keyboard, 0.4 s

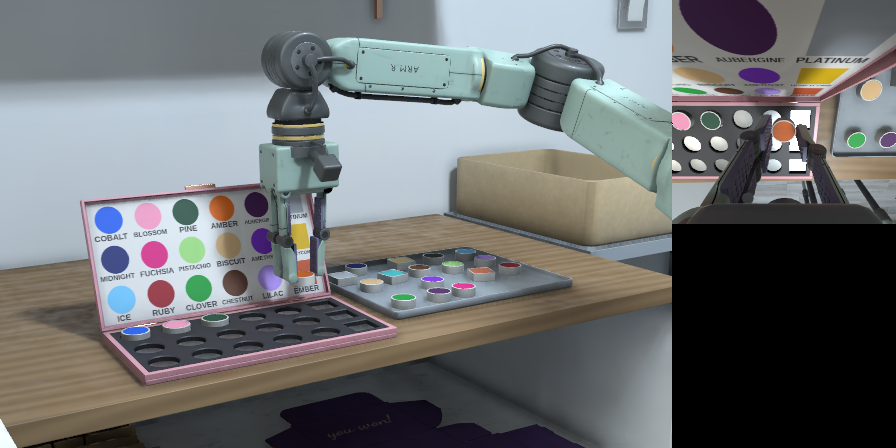R -45 276 1108, 1 100 0, 87 -1 49, 30. Base. Camera 345, 0 20 98, 100 1 0

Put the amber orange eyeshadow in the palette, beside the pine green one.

> a50 f15 s30 x3
